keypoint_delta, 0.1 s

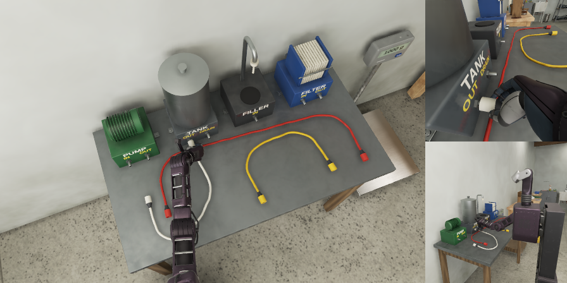R -132 1438 618, -33 75 57, 94 25 22, 17, tips 8 27 103, 19 57 106, 3 56 106, -9 36 47, -18 35 43. Base. Camera 1488, -3 91 41, 100 3 0

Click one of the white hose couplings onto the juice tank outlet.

R492499508515503506487495499t511542474i498474490m501475487r500500500l500500500
